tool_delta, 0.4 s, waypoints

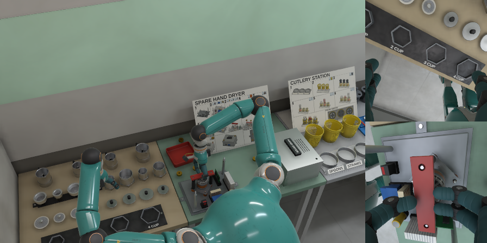R 77 1379 1133, 7 98 -20, -30 21 93, 20, tips 0 -20 130, 12 17 131, -12 17 131. L -340 1261 929, 0 100 0, 74 0 68, 126, tips 0 75 145, 12 -74 147, -12 -74 147. Base. Camera 2346, -1 68 74, 100 1 0

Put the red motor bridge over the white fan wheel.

R500502510500500500485t500508496i500493497m500493497 B500500500
